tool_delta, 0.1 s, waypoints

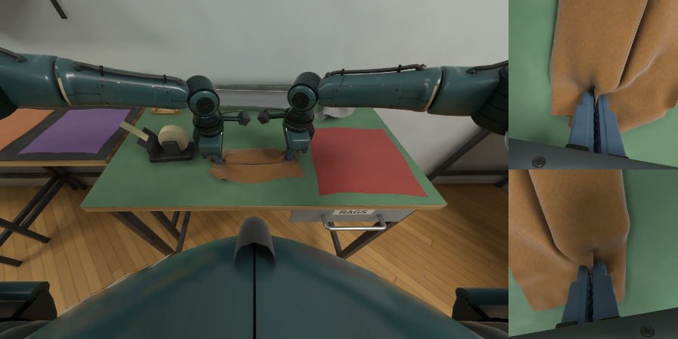R 106 395 388, 0 100 8, -5 -8 100, 3. L -105 394 371, 1 99 10, 5 10 -99, 3. Base. Head 0 50. Camera 1229, 0 76 64, 100 0 0

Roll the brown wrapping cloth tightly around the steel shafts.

R500507490501499500501 L500494491496498500497 B500500500 E501500
